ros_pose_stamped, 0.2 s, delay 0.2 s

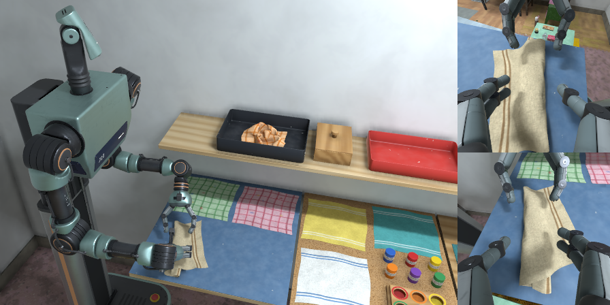R 346 -63 842, -15 71 -68, 98 21 0, 76, tips 0 -47 146, 12 46 147, -12 46 147. L 325 41 841, 15 -71 -69, -98 -21 0, 76, tips 0 47 146, 12 -46 147, -12 -46 147. Base. Camera 754 -1015 1975, -18 80 -56, 97 23 2
right_pose: {position: {x: 0.3461, y: -0.0633, z: 0.8418}, orientation: {x: -0.578, y: -0.713, z: -0.250, w: 0.309}}
right_gripper: {position: 0.0760}
right_thumb: {thumb_x: 0.0000, thumb_y: -0.0472, thumb_z: 0.1457}
right_index: {index_x: 0.0115, index_y: 0.0460, index_z: 0.1465}
right_middle: {middle_x: -0.0115, middle_y: 0.0460, middle_z: 0.1469}
left_pose: {position: {x: 0.3253, y: 0.0412, z: 0.8414}, orientation: {x: 0.714, y: -0.578, z: 0.307, w: 0.249}}
left_gripper: {position: 0.0762}
left_thumb: {thumb_x: 0.0000, thumb_y: 0.0473, thumb_z: 0.1455}
left_index: {index_x: 0.0115, index_y: -0.0461, index_z: 0.1465}
left_middle: {middle_x: -0.0115, middle_y: -0.0460, middle_z: 0.1466}
base: {forward: 0.0000, left: 0.0000, turn_left: 0.000}

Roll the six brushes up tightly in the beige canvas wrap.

right_pose: {position: {x: 0.3422, y: -0.0632, z: 0.8338}, orientation: {x: -0.579, y: -0.715, z: -0.247, w: 0.304}}
right_gripper: {position: 0.0774}
right_thumb: {thumb_x: 0.0000, thumb_y: -0.0474, thumb_z: 0.1456}
right_index: {index_x: 0.0115, index_y: 0.0467, index_z: 0.1465}
right_middle: {middle_x: -0.0115, middle_y: 0.0467, middle_z: 0.1469}
left_pose: {position: {x: 0.3213, y: 0.0412, z: 0.8336}, orientation: {x: 0.716, y: -0.578, z: 0.303, w: 0.248}}
left_gripper: {position: 0.0781}
left_thumb: {thumb_x: 0.0000, thumb_y: 0.0476, thumb_z: 0.1455}
left_index: {index_x: 0.0115, index_y: -0.0462, index_z: 0.1465}
left_middle: {middle_x: -0.0115, middle_y: -0.0465, middle_z: 0.1466}
